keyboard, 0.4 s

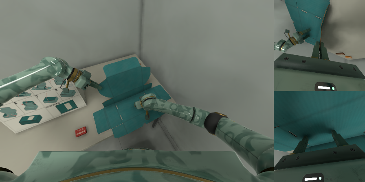R 28 593 314, -18 88 44, -93 -1 -37, 80. L -218 419 329, 60 80 11, -45 22 87, 4. Base. Head 0 54. Camera 611, 0 81 58, 100 0 0

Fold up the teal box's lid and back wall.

L> a1 r1 w1 z26
